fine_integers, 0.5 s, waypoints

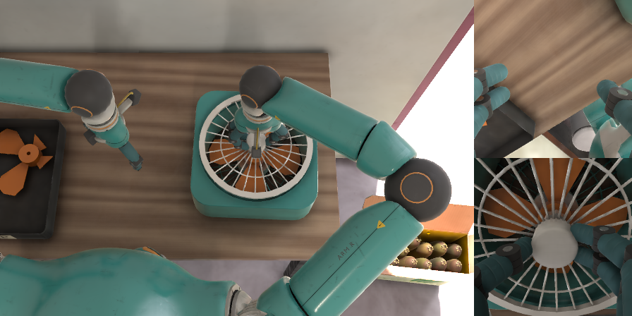R 439 -197 141, 0 -1 -100, -10 99 -1, 31, tips 0 -25 145, 12 23 146, -12 25 146. L 370 71 190, -1 0 -100, -59 -80 0, 80, tips 0 49 146, 12 -48 146, -12 -48 147. Base. Camera 22 -200 1156, 35 4 -94, 12 -99 0
43947,-19655,14107,1565,-31364,194,3146,0,-2484,14492,1151,2277,14592,-1151,2467,14578,37033,7058,18975,-29827,9821,99,7990,0,4913,14567,1152,-4784,14644,-1152,-4790,14675,0,0,0

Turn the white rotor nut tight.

43954,-19643,13376,1577,-31387,170,1667,0,708,13091,1152,-316,13502,-1152,-386,13307,37046,7035,18964,-29819,9824,108,8001,0,4945,14566,1151,-4821,14643,-1152,-4750,14666,-8,-1,2
